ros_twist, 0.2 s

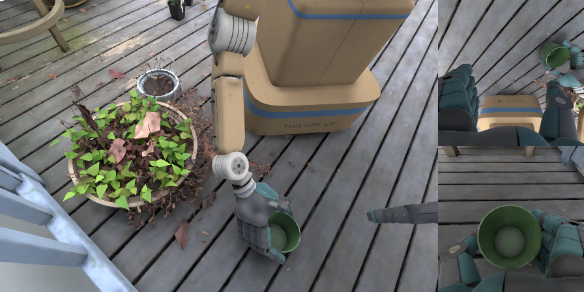R 629 -227 67, 58 52 -63, 66 -75 0, 93, tips 0 -65 180, 43 54 183, 14 54 183, -14 54 183, -43 54 183. L 648 -2 321, -20 0 -98, 0 -100 0, 156, tips 0 97 180, 43 -93 183, 14 -93 183, -14 -93 183, -43 -93 183. Camera 708 -452 729, -51 12 -85, 12 99 6

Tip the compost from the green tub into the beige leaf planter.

right_twist: {linear: {x: -0.001, y: 0.000, z: -0.005}, angular: {x: 0.00, y: 0.00, z: 0.00}}
right_gripper: {position: 0.095}
right_thumb: {thumb_x: 0.000, thumb_y: -0.015, thumb_z: 0.000}
right_index: {index_x: 0.000, index_y: 0.010, index_z: 0.000}
right_middle: {middle_x: 0.000, middle_y: 0.010, middle_z: 0.000}
right_ring: {ring_x: 0.000, ring_y: 0.010, ring_z: 0.000}
right_little: {little_x: 0.000, little_y: 0.010, little_z: 0.000}
left_twist: {linear: {x: 0.000, y: 0.000, z: 0.000}, angular: {x: 0.00, y: 0.00, z: 0.00}}
left_gripper: {position: 0.156}
left_thumb: {thumb_x: 0.000, thumb_y: 0.000, thumb_z: 0.000}
left_index: {index_x: 0.000, index_y: 0.000, index_z: 0.000}
left_middle: {middle_x: 0.000, middle_y: 0.000, middle_z: 0.000}
left_ring: {ring_x: 0.000, ring_y: 0.000, ring_z: 0.000}
left_little: {little_x: 0.000, little_y: 0.000, little_z: 0.000}
